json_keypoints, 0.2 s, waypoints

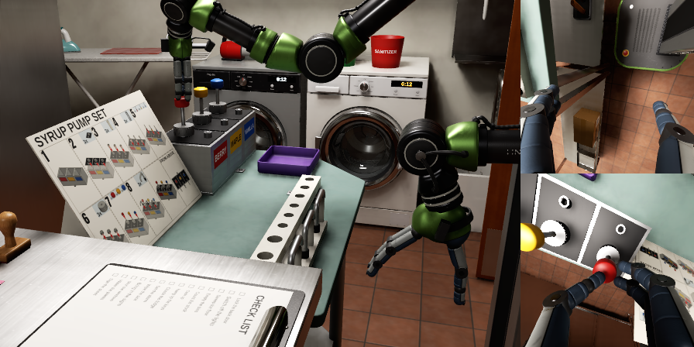R 710 -235 1048, 2 -1 -100, -45 89 -2, 15, tips 0 -11 143, 12 24 150, -12 16 147. L 127 220 846, 26 0 -97, -97 3 -26, 126, tips 0 75 145, 12 -74 147, -12 -74 147. Base. Camera 181 1076 1340, 23 -91 -34, -97 -24 -1
{"right": {"points": [706.7, -233.2, 1167.9, 717.4, -250.2, 1048.4, 701.7, -219.4, 1047.6], "thumb": [0.0, -11.4, 143.3], "index": [11.5, 24.5, 149.8], "middle": [-11.5, 16.2, 147.5]}, "left": {"points": [96.0, 220.4, 961.6, 56.2, 222.1, 826.9, 197.4, 218.2, 864.4], "thumb": [0.0, 75.2, 145.4], "index": [11.5, -74.0, 146.6], "middle": [-11.5, -74.0, 146.6]}, "base": [0.0, 0.0, 0.000]}

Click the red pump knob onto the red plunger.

{"right": {"points": [703.4, -231.0, 1173.0, 717.2, -257.8, 1053.0, 689.8, -204.4, 1052.9], "thumb": [0.0, -39.6, 149.9], "index": [11.5, 16.8, 146.9], "middle": [-11.5, 17.8, 147.2]}, "left": {"points": [101.0, 219.2, 961.8, 60.5, 221.1, 827.3, 201.8, 217.1, 864.0], "index": [11.5, -74.1, 146.5], "middle": [-11.5, -74.1, 146.5]}, "base": [0.0, 0.6, 0.000]}
